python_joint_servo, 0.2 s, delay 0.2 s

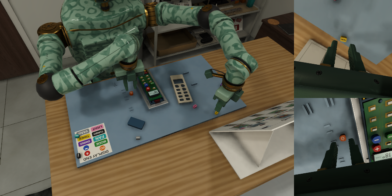R joints 112 13 -73 109 -134 134 54, 461 -9 864, 0 0 -100, 13 99 0, 26. L joints 134 26 -119 54 -96 105 -172, 707 273 866, 0 0 -100, -33 94 0, 26. Torso joints 109. Base. Camera 989 -180 1468, -57 27 -78, 42 91 0
right.servo_j([1.949, 0.235, -1.276, 1.906, -2.345, 2.339, 0.950])
right.gripper.move(0.026)
left.servo_j([2.331, 0.460, -2.077, 0.946, -1.684, 1.830, -2.997])
left.gripper.move(0.026)
torso.move(0.109)
base.move(0.000, 0.000, 0.000)

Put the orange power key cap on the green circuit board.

right.servo_j([1.894, 0.244, -1.306, 1.931, -2.377, 2.298, 0.978])
left.servo_j([2.331, 0.460, -2.077, 0.947, -1.685, 1.829, -2.996])
